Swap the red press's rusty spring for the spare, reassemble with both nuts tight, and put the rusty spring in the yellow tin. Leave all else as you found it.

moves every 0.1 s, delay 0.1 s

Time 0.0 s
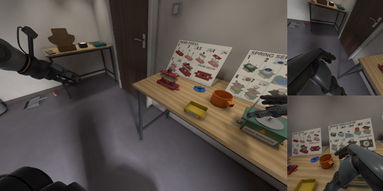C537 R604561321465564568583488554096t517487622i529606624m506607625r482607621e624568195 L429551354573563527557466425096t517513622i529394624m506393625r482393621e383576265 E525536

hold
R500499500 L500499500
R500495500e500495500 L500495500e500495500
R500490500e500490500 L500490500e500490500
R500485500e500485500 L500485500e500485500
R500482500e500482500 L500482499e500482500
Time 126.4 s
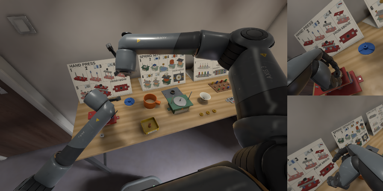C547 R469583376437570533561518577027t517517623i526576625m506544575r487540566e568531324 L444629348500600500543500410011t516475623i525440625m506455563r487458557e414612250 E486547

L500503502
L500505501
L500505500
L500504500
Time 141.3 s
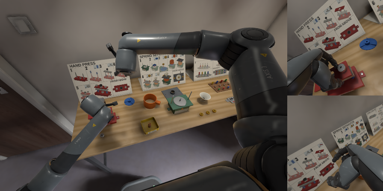C547 R469582376437570533561518577027t517517623i526576625m506544575r487540566e568531324 L441634344500600500543500410018t516477624i526429625m506456575r487460566e411613244 E486547

L510500501500501500500
R500500500 L516500504i500503499
L522500504i500505499
R503499500 L523500502499502499500i499510499
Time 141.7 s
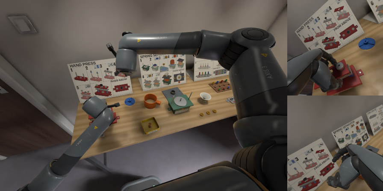C547 R469582376437571533561518577027t517517623i526576625m506544575r487540566e569531324 L443634343499600501543501410021t517478624i526424626m506456575r487460566e413613245 E486547

L519500501i499515498
L508500505i499515498
R498499498 L498499510
L494500514i500498501
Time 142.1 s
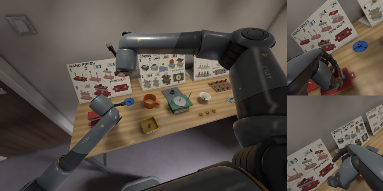C547 R469582376437570533561518577027t517517623i526576625m506544575r487540566e568531324 L450634345500600500542500409017t517478624i525433624m506456575r487460566e415613249 E486547

L495501517i500495501
R500501501 L497500516
L497499514
R501499499 L494499506501501500500
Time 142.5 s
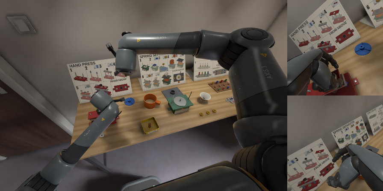C547 R469582376437570533561518577027t517517623i526576625m506544575r487540566e568531324 L448634352500600499542500409018t517478624i526430625m506456575r487460566e416612253 E486547

L490500498
L485500495
L481500496t496499500
L480500497t494496499
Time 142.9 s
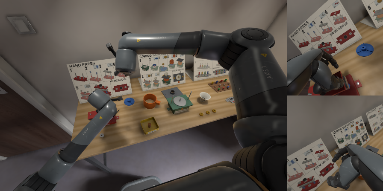C547 R469582376437570533561518577027t517517623i526576625m506544575r487540566e568531324 L445634353501600500541500409022t521482624i526430625m506456575r487460566e414611252 E486547

L482501498500501501500t493490499
R497501501 L489501495t496487498
R499501501 L498501489t499488498e494500491
L504500485t501498500
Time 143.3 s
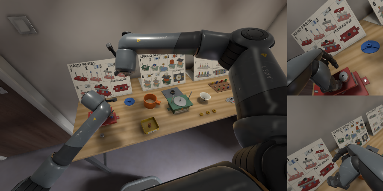C547 R469582376437570533561518577027t517517623i526576625m506544575r487540566e568531324 L439634351500600500540500408019t515478623i526430625m506456575r487460566e412611249 E486547

L505499484500500500500t502502501
R501499499 L504499484t502504501
R500500500 L504500486
L506501494
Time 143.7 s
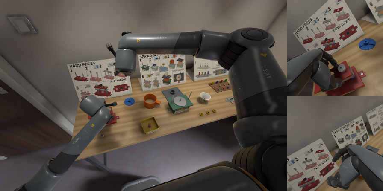C547 R469582376437570533561518577027t517517623i526576625m506544575r487540566e568531324 L440634344500600500540501408017t516477623i526430625m506456575r487460566e410612244 E486547

L510500501
L516500503
L522500503500502499500
L524500502i499509499
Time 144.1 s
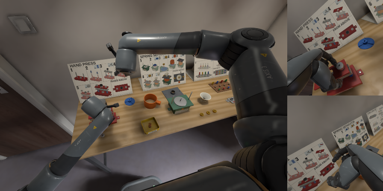C547 R469582376437571533561518577027t517517623i526576625m506544575r487540566e569531324 L444634343499600500541501409022t516478624i526422626m506456575r487460566e413613244 E486547

L519500503499502500500i498514499
L506500518i498515498
L493500532i499506499
L488501523i500498500
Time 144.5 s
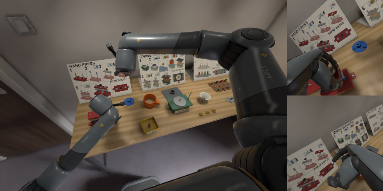C547 R469582376437570533561518577027t517517623i526576625m506544575r487540566e568531324 L449634348500600500539500408018t516478624i525432625m506456575r487460566e415613250 E486547

L488501507500501499500e492496500
R499500499 L485499497501501500500i500497501
R499499498 L481499495t498496500
L479500497i500499500
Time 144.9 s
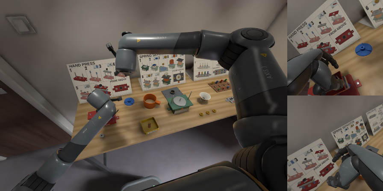C547 R468582376437570533561518577027t517517623i526576625m506544575r487540566e568531324 L445634352500600500538500408022t521482624i526430625m506456575r487460566e413611252 E486547

L480501501t494490499
L487501503t496487498
L497501502t499489498
R503500500 L502500500t501498499
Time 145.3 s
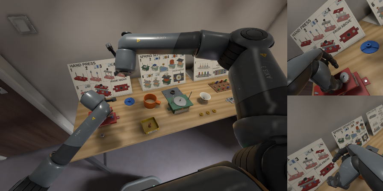C547 R469582376437571533561518577027t517517623i526576625m506544575r487540566e569531324 L439634352500600500538500408018t515478624i526429625m506456575r487460566e411610250 E486547

Lt502503500
R501499499 L501499499500501500500t502504501
Lt502504501
L504500491t502504501
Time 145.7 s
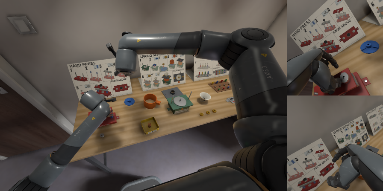C547 R469582376437570533561518577027t517517623i526576625m506544575r487540566e568531324 L439634352500600500538500407016t515475623i526429625m506456575r487460566e411610250 E486547

L510500475
L513499473
R500499498 L511499486t500500501
L511500498t500499500
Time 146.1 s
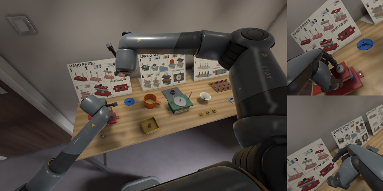C547 R469582376437570533561518577027t517517623i526576625m506544575r487540566e568531324 L442634344500600501537501407021t517479624i526427625m506456575r487460566e411612244 E486547

L514501503i499508499
L517500501499502500500i499510499
L516500498t499500500i499512499
L508500506i499513499
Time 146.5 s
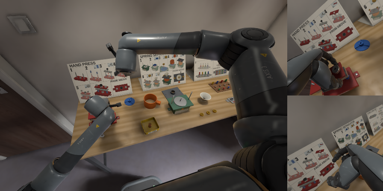C547 R469583376437571533561518577027t517517623i526576625m506544575r487540566e569531324 L446634344500600500538500407022t517478624i526422626m506456575r487460566e414613246 E486547

L496500522i499511498e500493518
L490500525i500503499
L489500512500501500500i500496501
L490500501i500494501
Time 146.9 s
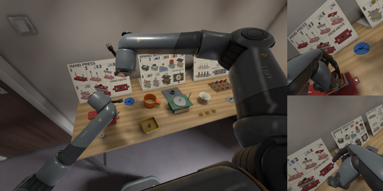C547 R469582376437570533561518577027t517517623i526576625m506544575r487540566e568531324 L447634351500600500536500407016t517478624i525435624m506456575r487460566e414611252 E486547

L487500497t499495499
L484500498501500500500t498494499
L484500501t497492499
L490500494
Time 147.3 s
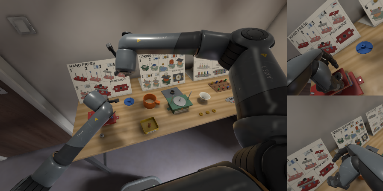C547 R469582376437570533561518577027t517517623i526576625m506544575r487540566e568531324 L442634351500600500535500406024t518484624i526430625m506456575r487460566e411611250 E486547

L501500479500501500500t499490498
L509500476t500496499
L511499487t501501500
L512500498t501503501
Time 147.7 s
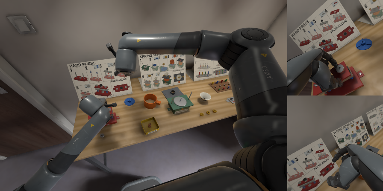C547 R469582376437570533561518577027t517517623i526576625m506544575r487540566e568531324 L442634344500600500535500406016t516474623i526427625m506456575r487460566e410612244 E486547

L515501502t501503501i500507499
R502500501 L518500501i499509499
L517500498500502500500i499511499
L509500505i499512499
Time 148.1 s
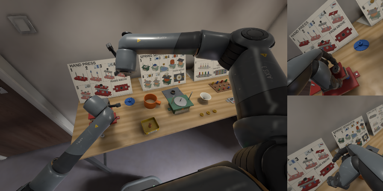C547 R469583376437571533561518577027t517517623i526576625m506544575r487540566e569531323 L447634344500600500535500406022t517478624i526422626m506456575r487460566e413613245 E486547

R499499498 L497500521i499510498
L490500525i500502500
L489500513i500496501e495494507
L489500501500501500500
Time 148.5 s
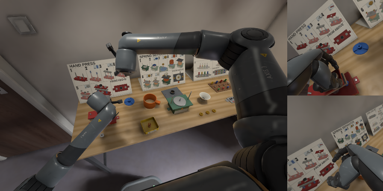C547 R469582376437570533561518577027t517517623i526576625m506544575r487540566e568531324 L447634351500600500534500406016t517478624i525434624m506456575r487460566e414612251 E486547

L487500497i500497500
L484500498t496495499
R497500500 L482501501t494494499
L488501494500501500500t494491498
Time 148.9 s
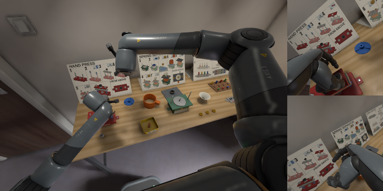C547 R468582376437570533561518577027t517517623i526576625m506544575r487540566e567531324 L442634351500600500533500406024t520484624i526430625m506456575r487460566e410611250 E486547

R498501501 L499500478t497489498
R502500500 L509500475t500497500
L512499487t502501501
L513499498500501500500t502503501
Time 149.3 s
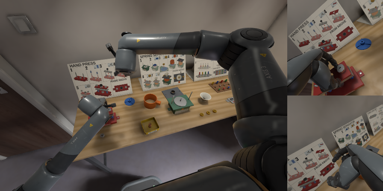C547 R469583376437571533561518577027t517517623i526576625m506544575r487540566e568531324 L442634344500600500532500405016t515475623i526428625m506456575r487460566e410612243 E486547

L516500502
R502501501 L519500501i499509499
L519500498i499511499
L511499501500502500500i499513498
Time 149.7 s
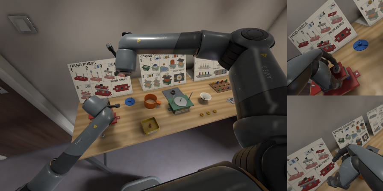C547 R469583376437571533561518577027t517517623i526576625m506544575r487540566e569531323 L447634344500600500532500405022t516478624i526422626m506456575r487460566e412613245 E486547

R500498498 L500499510i499511498
R496499499 L490499512500497500500i500503499
L486501506499492500500i500497501
R500501501 L490501501500489500500i500495501
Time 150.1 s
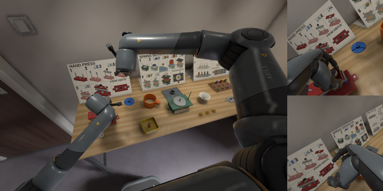C547 R469582376437570533561518577027t517517623i526576625m506544575r487540566e568531324 L447634348500600500533500405016t516478624i525435624m506456575r487460566e413612249 E486547

R501500499 L496499499500488500500i500496501
R501499498 L500499499500491500500e504501504
L500500499500495500500
R500500501 L499500500
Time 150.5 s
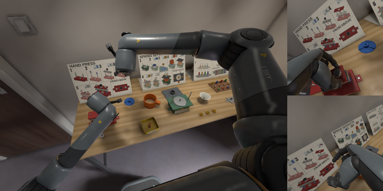C547 R468582376437570533561518577027t517517623i526576625m506544575r487540566e568531324 L444634348500600500546500411018t516478624i526430625m506456575r487460566e415613249 E486547

L500500500500500500500
hold
Lt500494500i499506500
hold
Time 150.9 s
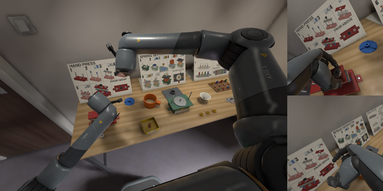C547 R469582376437570533561518577027t517517623i526576625m506544575r487540566e568531324 L444634348500600500548500412018t516478624i526430625m506456575r487460566e415613249 E486547

L499500501500501500500t500494500i499506500
Lt500495500i500501500
Lt501499499i500503499
L500500499500501500500t501488497i499513496m500500499r500500499
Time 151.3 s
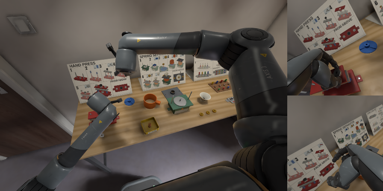C547 R469582376437570533561518577027t517517623i526576625m506544575r487540566e568531324 L444634348500600500548500412011t516472624i525434626m506456575r487460566e415613250 E486547

L500500500500505500500t502477492i498524490m500500497r500500497
L500499500500512500500t503470488i497531485
L500499500500525500500i497530486m500500497r500500497
L500499500501541500500m500500497r500500497
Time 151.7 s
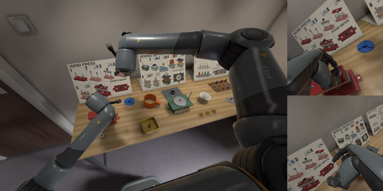C547 R469582376437570533561518577027t517517623i526576625m506544575r487540566e568531324 L444634348500600500540500408007t516470623i525436625m506456572r487460564e413612248 E486547

L500499500501551500500m500500497r500500497
L501500500501555500500m500500497r500500497
L502500500500556500500
L499500501500555500500m500500497r500499497
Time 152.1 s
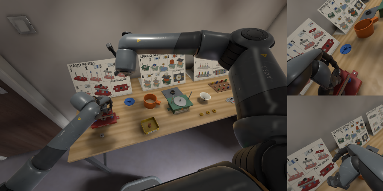C547 R469582376437570533561518577027t517517623i526576625m506544575r487540566e568531324 L445634348499600500471499404007t516470623i525437625m506456568r487460560e400604246 E486547

L497499503501542499500
L495498506502520499500i498523488m500500497
L494498508501506499500m500499498r500499499
Lt502476490i499515492m500499498
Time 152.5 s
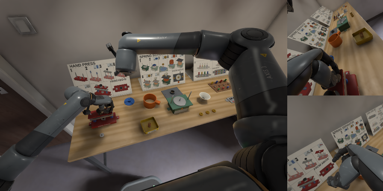C547 R469582376437570533561518577027t517517623i526576625m506544575r487540566e568531325 L445634347500600499422499437000t519464621i524451620m506456565r487459557e393595252 E486547

L495497510
hold
L496498507t501480492i499512494m500500501r500499500
L499498501501499501500t499494497i500498500m500501505r500501504
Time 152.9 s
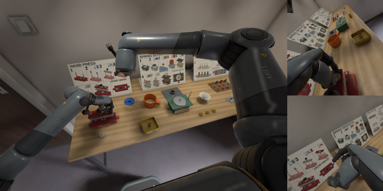C547 R469582376437570533561518577027t517517623i526576625m506544575r487540566e568531325 L445634347501600499422500438000t519463622i524452620m506455563r487458557e392594253 E486547

L500498498t498511501i501482504m500501509r500500507
Lt499517502i502477504m500499507r500500507
Lt499519503i502477504m500500506r500501506
Lt500510501i501489501
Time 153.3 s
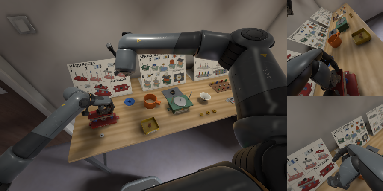C547 R469582376437570533561518577027t517517623i526576625m506544575r487540566e568531324 L446634345500600500422500437008t517471622i525437624m506456571r487458563e392594250 E486547

Lt500503500i500498500
Lt500499500i500502500m500500501
L501500500
hold
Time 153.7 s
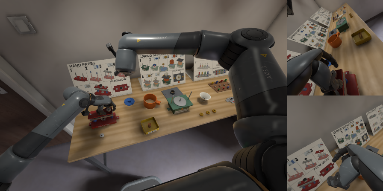C547 R469582376437570533561518577027t517517623i526576625m506544575r487540566e568531324 L446634346500600500422500437022t517480624i526427625m506456575r487460566e392594250 E486547

hold
L500492499t500506500i501494500
L499483497500499500500t500509500i501491500
L494477488500495500500
